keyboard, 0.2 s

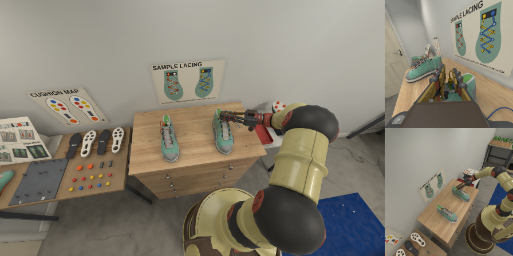R 182 629 542, -95 14 28, 30 12 95, 18. Camera 1728, 0 82 58, 100 0 0

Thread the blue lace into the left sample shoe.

> d3 r1 s1
